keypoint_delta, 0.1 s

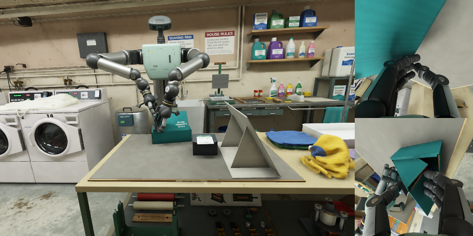R -143 248 1074, 37 82 -43, 15 40 90, 44, tips 0 -33 145, 23 30 147, 0 29 147, -23 30 147. L -119 300 958, -37 93 -2, 41 15 -90, 0, tips 0 9 145, 23 4 143, 0 -6 147, -23 -2 146. Base. Camera 1222, -1 24 97, 100 4 0

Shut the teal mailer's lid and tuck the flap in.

R511493487486520520476510515t500500500i500499500m500498499r500501499 L501503502502501496498500504t500498498i500494503m500503499r500500500 B500500500
